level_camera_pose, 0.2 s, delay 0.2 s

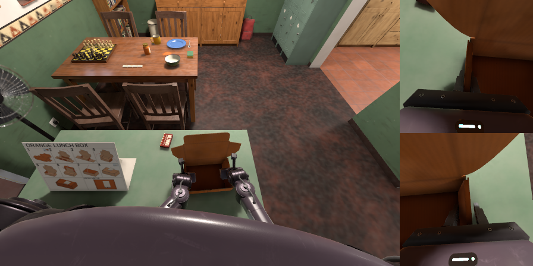R 153 819 308, -5 87 49, 100 1 8, 35. L -81 829 284, -4 88 47, 100 0 8, 9. Base. Camera 850, 0 82 57, 100 0 0
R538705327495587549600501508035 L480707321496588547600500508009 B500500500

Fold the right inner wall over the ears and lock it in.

R539705327496587549600500508006 L480708321495587550600500509005
